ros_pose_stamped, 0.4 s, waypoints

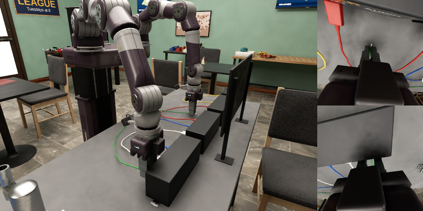R 512 -409 48, 0 0 -100, 0 -100 0, 25. L 445 111 22, 2 0 -100, 0 -100 0, 11. Base. Camera 767 -782 439, -47 80 -38, 86 51 1
right_pose: {position: {x: 0.5124, y: -0.4089, z: 0.0485}, orientation: {x: -1.000, y: -0.001, z: -0.001, w: 0.001}}
right_gripper: {position: 0.0246}
left_pose: {position: {x: 0.4448, y: 0.1114, z: 0.0216}, orientation: {x: 1.000, y: -0.001, z: 0.010, w: 0.002}}
left_gripper: {position: 0.0106}
base: {forward: 0.0000, left: 0.0000, turn_left: 0.000}

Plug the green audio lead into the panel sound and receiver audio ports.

right_pose: {position: {x: 0.5123, y: -0.4090, z: 0.0485}, orientation: {x: -1.000, y: -0.001, z: -0.001, w: 0.001}}
left_pose: {position: {x: 0.4423, y: 0.1111, z: 0.0117}, orientation: {x: 1.000, y: -0.001, z: 0.010, w: 0.001}}
left_gripper: {position: 0.0000}
base: {forward: 0.0001, left: 0.0000, turn_left: 0.000}
